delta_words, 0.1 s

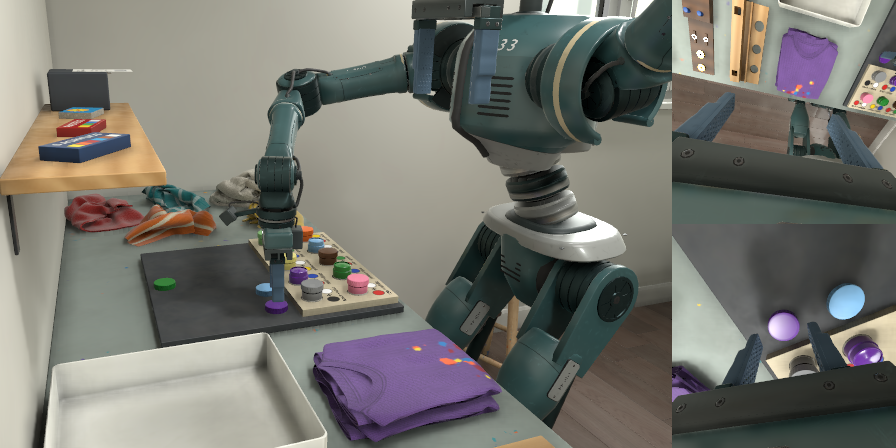R -97 434 1007, 0 100 0, -16 0 99, 55. L 128 51 694, 0 100 0, -36 0 93, 110. Base. Camera 1213, 1 30 96, 100 -2 0

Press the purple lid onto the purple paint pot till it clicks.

R down 18 L right 0 B500500500
